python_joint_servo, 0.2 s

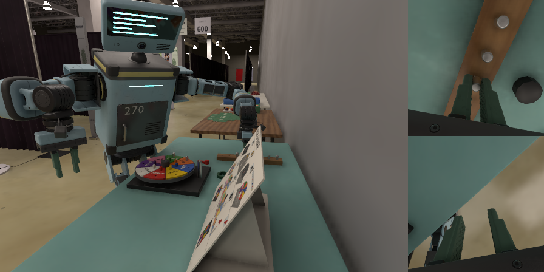R joints 101 75 -79 115 -92 92 32, 419 -393 169, 0 0 -100, 13 -99 0, 32. L joints 96 69 -94 108 79 -74 -95, 436 385 45, 0 0 -100, 71 -71 0, 12. Torso joints 446. Base. Camera 1121 -467 433, -74 62 -27, 64 77 0
right.servo_j([1.765, 1.313, -1.371, 2.012, -1.610, 1.604, 0.566])
right.gripper.move(0.032)
left.servo_j([1.683, 1.209, -1.635, 1.877, 1.380, -1.295, -1.656])
left.gripper.move(0.012)
torso.move(0.446)
base.move(0.000, 0.000, 0.000)

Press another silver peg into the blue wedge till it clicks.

left.servo_j([1.707, 1.223, -1.615, 1.898, 1.402, -1.335, -1.657])
left.gripper.move(0.000)
